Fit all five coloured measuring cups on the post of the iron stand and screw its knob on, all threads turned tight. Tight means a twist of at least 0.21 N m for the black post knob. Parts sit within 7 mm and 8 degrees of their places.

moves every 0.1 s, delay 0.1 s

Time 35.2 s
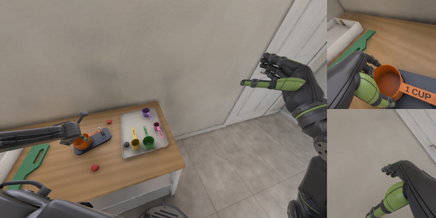C542 R567534327435502576570466562096t515488623i521606624m504606625r487607622l472604602e605611253 L377643343502597525599502484056t515502625i515407626m506455563r490457556l478458551e374555270

hold
Lt501488501i501510501
L501499499t500496500i500503500
Lt500501500i500499500
Lt500503500i500497500
Lt500505500i500496500
Lt500506499i500493499m500501505r500502504l501502502
Lm500500506r500501504l501503503
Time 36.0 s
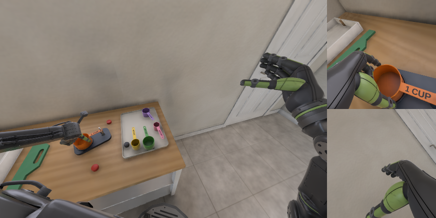C542 R567534327435502576570466562096t515488623i521606624m504606625r487607622l472604602e605611253 L377644343502597525599502484064t515507624i515401625m506455564r490458557l478459551e373555270

Lt500502500m500500506r500502507l500502505
Lm500500506
Lm500501505r500500504l500500502
Lr500500502l500500502
Lr500500502
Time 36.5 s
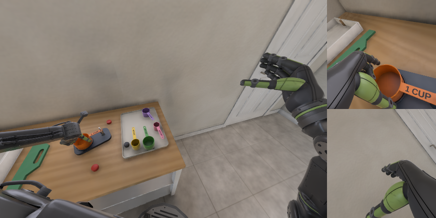C542 R567534327434502576570466562096t515488623i521606624m504606625r487607622l472604602e605611253 L377644343502597525599502484067t515509624i515398625m506456574r490459565l478461558e373555270

Lm500500501
Lr500500502l501500502
hold
hold
Ll500500501
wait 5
L501496499
L501486499
L503475499
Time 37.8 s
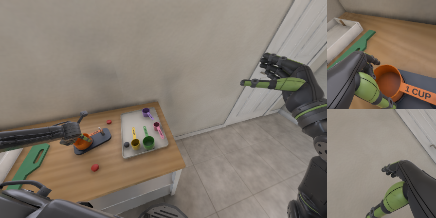C542 R567534327435502576570466562096t515488623i521606624m504606625r487607622l472604602e605611253 L377640343502597525599502484067t515509624i515398625m506456574r490459566l479461560e374553270

L514470498501501500500
L530472498501502500500
L549481498501503500500
L563491498502503500500
L568495499503503499500
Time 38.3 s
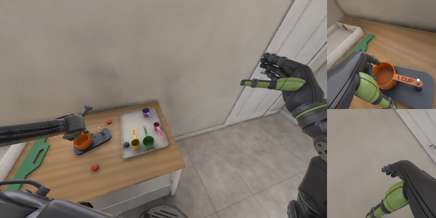C542 R566534327435502576570466562096t515488623i521606624m504606625r487607622l472604602e604611254 L396631342502596527598503480067t515509624i515398625m506456574r490459566l479461560e373559271

L569495498503503499500
L570495498503505499500
L571496498504506499500
L567497498505508499500e534533533
L562499497505510498500e524502539
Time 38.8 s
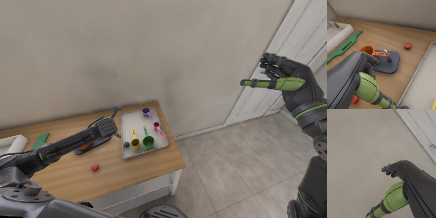C542 R566534327435502576570466562096t515488623i521606624m504606625r487607622l472604602e604611254 L433629342507595532596503471067t515509624i515398625m506456574r490459566l479461560e389595282

L560500497506511497500e521489542
L563500496507513496500e528490543
L565501496507513495500e534497539
L564502497506513495500e538506531
L551507497504510496500e532511518
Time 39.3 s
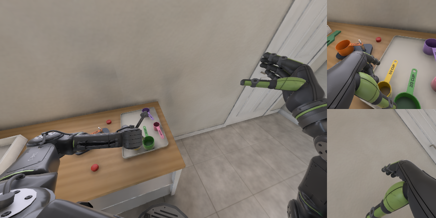C542 R566533327435502576571466562096t515488623i521606624m504606625r487607622l472604602e604611254 L467629341521589540587501451067t515509624i515398625m506456574r490459566l479461560e405592303

L531514497502507497500
L514514498
hold
hold
L499499499
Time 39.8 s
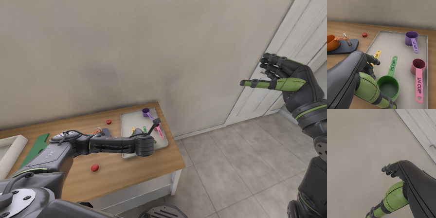C542 R566534327434502576570466562096t515488623i521606624m504606625r487607622l472604602e604611253 L476635341526588540584500446067t515509624i515398625m506456574r490459566l479461560e411596304

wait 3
L499500500
hold
hold
L500500499t500499500i500501500
L501506500t500497501i500505501
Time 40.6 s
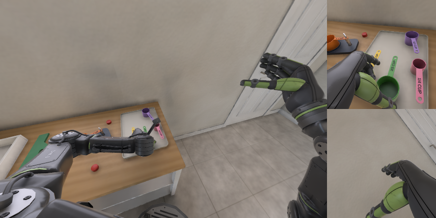C542 R566534327435502576570466562096t515488623i521606624m504606625r487607622l472604602e604611253 L476635341526588540584500446066t515509624i515398625m506456574r490459566l479461560e411596304

L503513501501499500500t500492502i500510502m500500499r500500498l500500499
L503519501t500497501i500504501m501500500r500500499l501500500
L502522500500499500500t500493501i500507501m500500499r500500498l500500499
L500520499t500490501i500510501m500500497r500500497l500500497
L500516499t500487501i500512501l501500497e501503499
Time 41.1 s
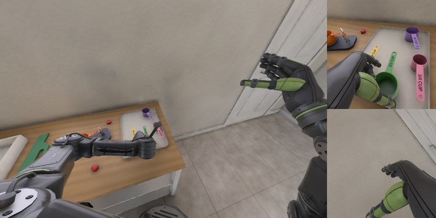C542 R566534327435502576570466562096t515488623i521606624m504606625r487607622l472604602e604611253 L477644342525588541585501447055t515501626i515407626m506456574r490459565l479461559e412601302

L500508499t500504499i500494499m500500501r500500502l500500501
Lt500506499i500495499r500500503
Lt500501500i500501500m500500499r499500500l500499500
L499499500t500493501i500509501m500500497r500500497l501500497
Lt500500499i500500499m500500501r500500501l500500501
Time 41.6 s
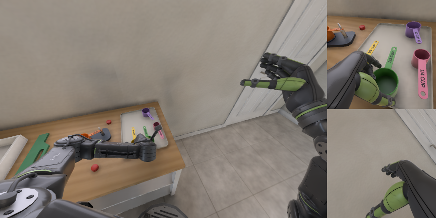C542 R566534327435502576570466562096t515488623i521606624m504606625r487607622l472604602e604611253 L477647342525588541585501447051t515499626i515411627m506456572r490459564l479460558e412601302

hold
Lt500506499i500494499
Lt500495500i500506500m500500499r500500499l500500499
Lt500498500i500504500m500500501r499500500l501500500
Lt500498499i500503499
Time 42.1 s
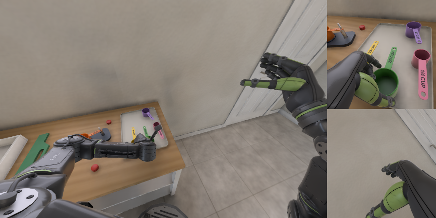C542 R566534327435502576570466562096t515488623i521606624m504606625r487607622l472604602e604611254 L477647342525588541585501447047t515497625i515414626m506456573r490460565l479461559e412601302

Lt500500499i500503499m500500501r500500501
Lt500498500i500498500
Lt500495500
Lt500498500i500503500
Lt500494500i500511500m500500499r500500499l500500499
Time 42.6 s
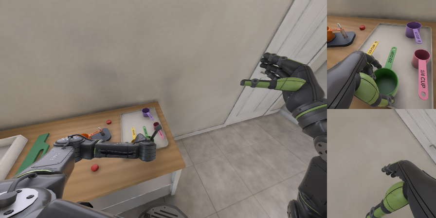C542 R566534327435502576570466562096t515488623i521606624m504606625r487607622l472604602e604611253 L477647342525588541585501447045t515495625i515412625m506456574r490460566l479461559e412601302

Lt501489500i501516499m500500497r500500497l500500497
L500497499t500484500i501516499
L500485499i501514499m500500497r500500497
L500472499t500483499i501515499m500500497r500500497l501499498
L499463499t501483499m500500497l501499498
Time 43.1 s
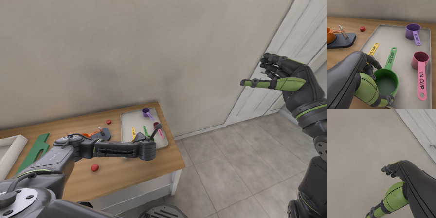C542 R566534327434502576570466562096t515488623i521606624m504606625r487607622l472604602e604611253 L477641342525588541585501447044t514495625i515416625m506456570r490460562l479461556e412599303

L499459499t501484500m500500497r500500497l501499498e499480514
L490460503500504500500t501485500m500500497r500500497l500500498e486464514
L475467508500510500500e463456499
L459478513500516500500m500500497r500499497l500500498e441452476
L448489516500521499500
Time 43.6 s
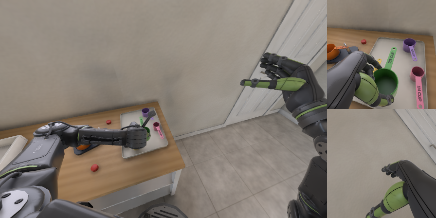C542 R566534327434502575570466562096t515488623i521606624m504606625r487607622l472604602e604611253 L468624345530588537577500436044t515495625i515416625m506456566r490460558l479460553e397581303

L442494518500524499500t501484500m500500497l500499498
L439495520500526500500
L440495519500525500500m500499498r499499499l500499499
L445496514500523499500
L449497509501521499500
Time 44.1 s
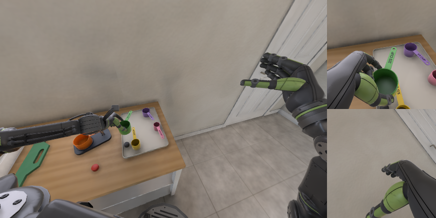C542 R566534327434502576570466562096t515488623i521606624m504606625r487607622l472604602e605611254 L438622354544588519542499409044t515495625i515416625m506455563r490458556l478459551e374558271

L455497504501517500500
L465497498501512500500
L472499494501510500500
L474499493501509500500
L473499494500509500500
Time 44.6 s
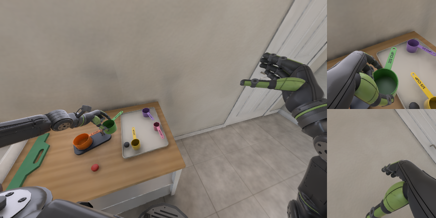C542 R566534327434502576570466562096t515488623i521606624m504606625r487607622l472604602e605611254 L416621353547588509518500402044t515495625i515416625m506455562r490458556l478459551e371550260

L472499494500510500500e498500489
L472499494500510500500e498507490
L473498493501511500500e498509491
L472498492500511500500e498510493
L465498492500513500500
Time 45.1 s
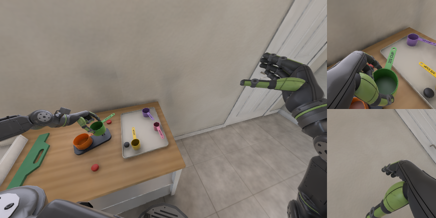C542 R566534327434502575570466562096t515488623i521606624m504606625r487607622l472604602e605611254 L402622349548588501502500400044t515495625i515416625m506455562r490458556l478459551e371553255

L451499489500518500500
L445501488501520500500
L452503490501517500500
L468507493501512500500
L486511496
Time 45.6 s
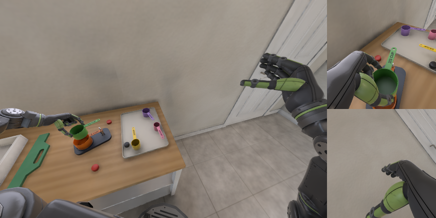C542 R567534327434502576570466562096t515488623i521606624m504606625r487607622l472604602e605611253 L378624344547587487473500404044t515495625i515416625m506455562r490458556l478459551e372557262

L497512497
hold
hold
hold
hold
L501499499
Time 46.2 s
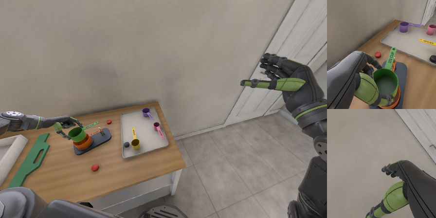C542 R567534327435502576570466562096t515488623i521606624m504606625r487607622l472604602e605611253 L377627343546588487472500404044t515495625i515416625m506455562r490458556l478459551e372557264

hold
L502499499
L502498498
L502498498
hold
hold
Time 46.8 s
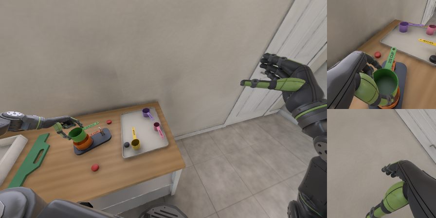C542 R567534327435502576570466562096t515488623i521606624m504606625r487607622l472604602e605611253 L377627343546588487472500404044t515495625i515416625m506455562r490458556l478459551e372557264

L500499499
hold
L500500498
hold
L500500498499500500500
L500501498
L501502498
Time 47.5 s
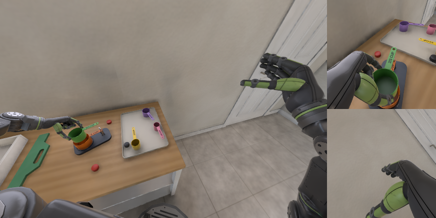C542 R567534327435502576570466562096t515488623i521606624m504606625r487607622l472604602e605611253 L377628343547587486472499404044t515495625i515416625m506455562r490458556l478459551e372557265

L501502498
L501503499
L501503499
L501503499
L500503499
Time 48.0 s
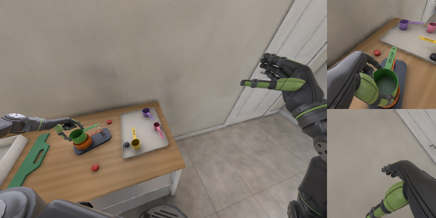C542 R567534327435502576570466562096t515488623i521606624m504606625r487607622l472604602e605611253 L377631343546587486472499404044t515495625i515416625m506455562r490458556l478459551e372558266

L500502499
L501502499
L501502499
L501502499
L501501498
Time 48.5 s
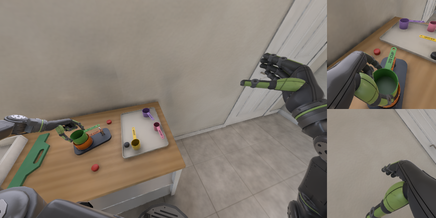C542 R567534327435502576570466562096t515488623i521606624m504606625r487607622l472604602e605611253 L377633343546587486472499404044t515495625i515416625m506455562r490458556l478459551e373558267

L501501498
L501501499
L501502499
L501502499
L500502499
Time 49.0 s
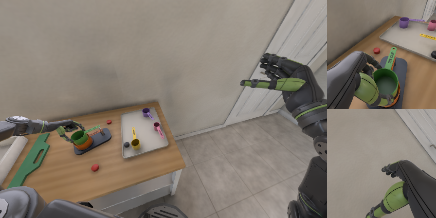C542 R567534327435502576570466562096t515488623i521606624m504606625r487607622l472604602e605611253 L377635343546587486472499404044t515495625i515416625m506455562r490458556l478459551e373558268

L500501499
L501501499
hold
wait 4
L500498498
hold
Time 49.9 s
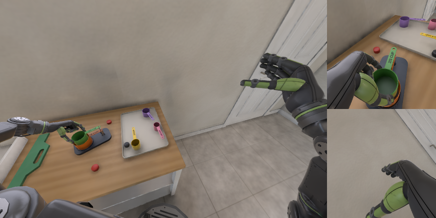C542 R567534327435502576570466562096t515488623i521606624m504606625r487607622l472604602e605611253 L377636343546587486472499404044t515495625i515416625m506455562r490458556l478459551e373559268

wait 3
L501499499
hold
hold
L501499499501499500500
hold
L501500499
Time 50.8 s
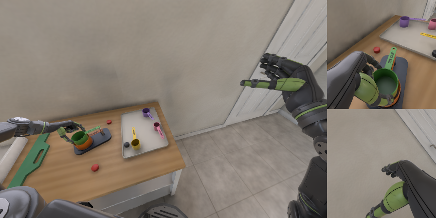C542 R567534327435502576570466562096t515488623i521606624m504606625r487607622l472604602e605611253 L377636343546588487473500404044t515495625i515416625m506455562r490458556l478459551e373558268

L501500499
L501501499
hold
L500500499
L500501499
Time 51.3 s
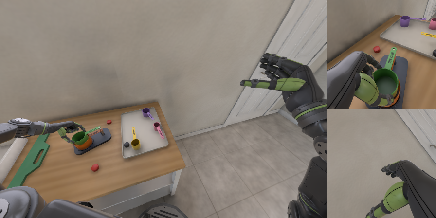C542 R567534327435502576570466562096t515488623i521606624m504606625r487607622l472604602e605611253 L377637343546588486473500404044t515495625i515416625m506455562r490458556l478459551e373559268

L500501499
L501501499
L501501498
L501499498500500501500
hold
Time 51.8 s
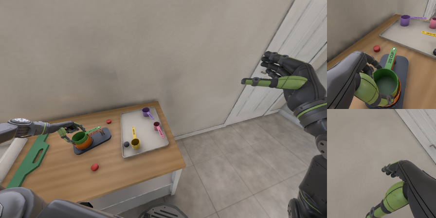C542 R567533327435502576570466562096t515488623i521606624m504606625r487607622l472604602e605610254 L377637343546588487473500404044t515495625i515416625m506455562r490458556l478459551e373559268

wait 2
L501499499
hold
R501503498e500504501 L501502499e500505500
R501508498e500509501 L501507499e500511499
R501509498e500510501 L501508499e500512500
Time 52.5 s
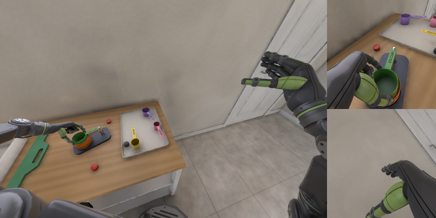C542 R567533327435502576570466562096t515488623i521606624m504606625r487607622l472604602e605610254 L377638342546588486473499404044t515495625i515416625m506455562r490458556l478459551e373559268

R501504498 L500503499e500507500
Lt500485499r500499499
hold
hold
Lt501491500i501508500
Lt500499500i500501500
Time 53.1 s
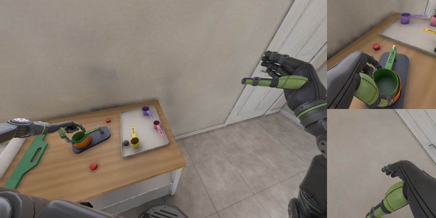C542 R567532327435502576570466562096t515488623i521606624m504606625r487607622l472604602e605610255 L377637343546588487473500404045t515495624i516415625m506455562r490457556l478459551e373559268

Lt500502500i500498500r500501500
Lt500504500i500496500
L501500499t500508500i500489500m500501502r500501502l500501501
Lt500508500i500489500m500501506r500501506l500501504
Lt500503500i499490499m500500507r500501505l500501503
Lt500499500i500498500m500500506l501501505
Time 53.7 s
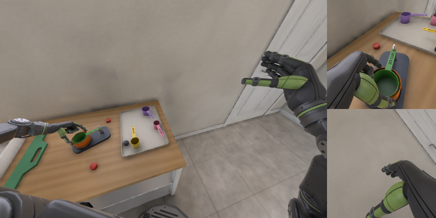C542 R567532327434502576570466562096t515488623i521606624m504606625r487607622l472604602e605610254 L377637343546588486473499404059t515504624i515403625m506456567r490459560l478460554e373559268

L502493499i500501500m500500506r500500502l500500503
L502483499i500503500r500500502l500500503
L507476504i500502500m500500503r500500502l500500502
L519476513r500500502
L534481523501499501500m500500501r500500502l501500501
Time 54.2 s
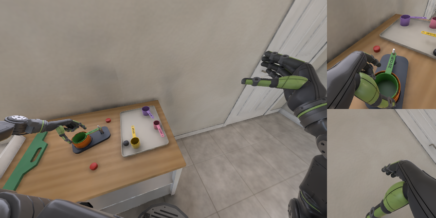C542 R567532327434502576570466562096t515488623i521606624m504606625r487607622l472604602e605610255 L379631344546588487473499404056t515502624i515405625m506456573r490459563l478460558e372559265

L546489532501498502500r500500502l501500501
L553494537501498502500r500500502
L554496538500499502500
L553496537500499502500l500501501
L553495537501498502500e515494537
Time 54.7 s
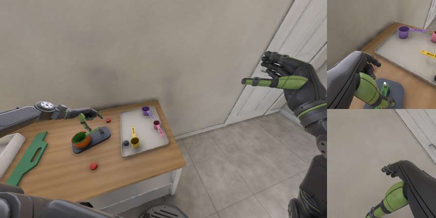C542 R567532327435502576570466562096t515488623i521606624m504606625r487607622l472604602e605610254 L407626365543589488475499403056t515502624i515404625m506456574r490459566l479461559e376558278

L553496537501498503500
R501499498 L554497537501498503500
L554499537501498502500
L553499537501498502500
L553499537501498502500e540496542
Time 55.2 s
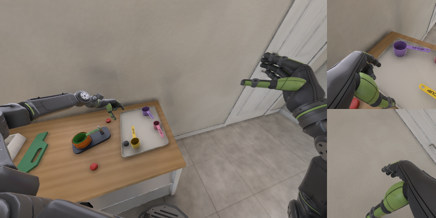C542 R567533327435502576570466562096t515488623i521606624m504606625r487607622l472604602e605611253 L435626386540591490478499402056t515502624i515404625m506456574r490460566l479461560e390556300

L553499537501498502500e545497543
L552499537501498502500e549501540
L550501536501498502500e551505534
L542505529501498502500
L527512518
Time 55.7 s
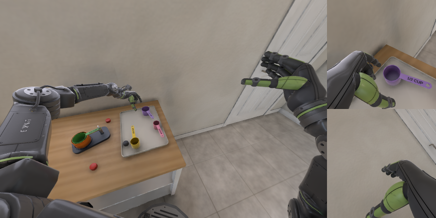C542 R566533327435502576571466562096t515488623i521606624m504606625r487607622l472604602e604610254 L461627406537592492481499402056t515502624i515404625m506456574r490460566l479461560e415557319

L512514508
L502508501
hold
hold
L500498499
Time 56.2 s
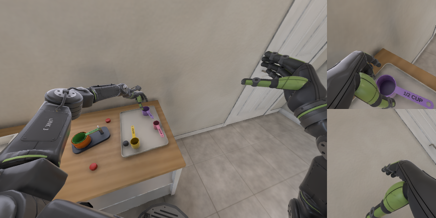C542 R566533326435502576570466562096t515488623i521606624m504606625r487607622l472604602e605610254 L464631408537593493482499402056t515502624i515404625m506456574r490460566l479461560e419560321

hold
Le499508499
L501498499e497512497
Le497515497
Le498515497
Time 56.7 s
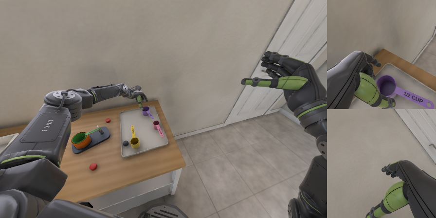C542 R566533327434502576570466562096t515488623i521606624m504606625r487607622l472604602e605610254 L465631409537593493482499402056t515502624i515404625m506456574r490460566l479461560e418564320

Le498516496
L500498499501500500500e499516498
Le500516498
Le501517497
Le502516497
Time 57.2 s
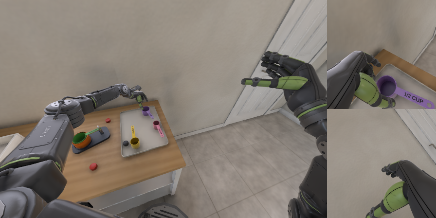C542 R566533327435502576570466562096t515488623i521606624m504606625r487607622l472604602e605610254 L464631409537593493482500402056t515502624i515404625m506456574r490460566l479461560e416573318

L501498499e505517498
Le506517498
Le506517498
L501498499e508517498
Le509517498
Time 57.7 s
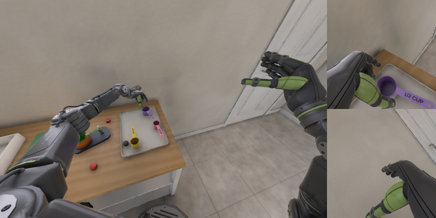C542 R566533327435502576570466562096t515488623i521606624m504606625r487607622l472604602e605610254 L465631408537593493482499402056t515502624i515404625m506456574r490460566l479461560e418581316

L500498499e510516498
L500498499501500500500e511516498
Le512515499
L500498499e514515499
L500498500e515513499
